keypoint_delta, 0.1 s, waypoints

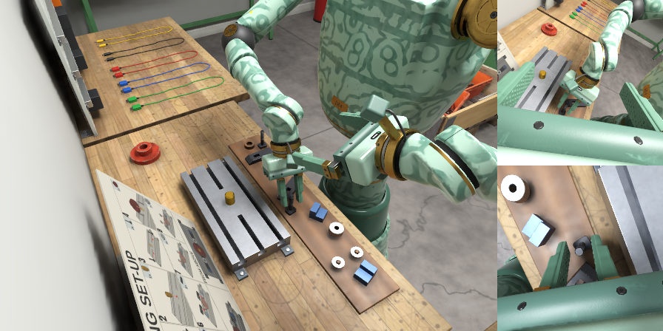R 85 632 543, 11 93 -35, -95 0 -31, 29. L 115 361 442, -57 38 73, 74 -16 66, 110. Base. Camera 688, -2 69 73, 100 3 0

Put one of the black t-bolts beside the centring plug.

R501509499471501491526501509 L500500500 B501500500
